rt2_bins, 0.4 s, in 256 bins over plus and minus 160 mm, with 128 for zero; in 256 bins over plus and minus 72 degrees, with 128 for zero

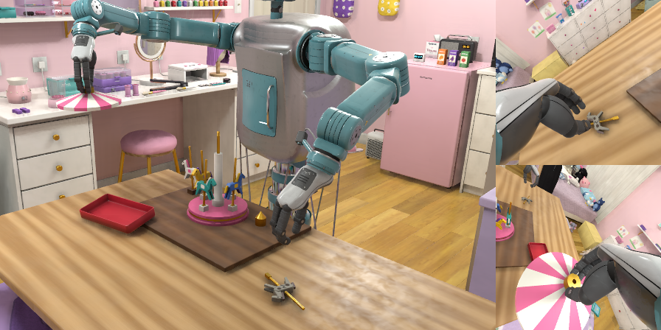R 665 -45 316, 0 0 -100, 54 84 0, 22, tips 15 24 124, 23 61 125, 6 60 126. L 476 640 133, -7 -17 -98, -95 -28 12, 24, tips 15 -28 124, 24 -66 125, 6 -66 125. Base. Camera 1037 1371 587, -50 -80 -33, -85 53 2

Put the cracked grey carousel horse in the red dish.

0 128 128 128 128 128 128 236 128 128 128 128 128 128 128 128 128 136 130 97 142 122 98 143 128 136 128 128 120 128 128 120 128 128 128 128
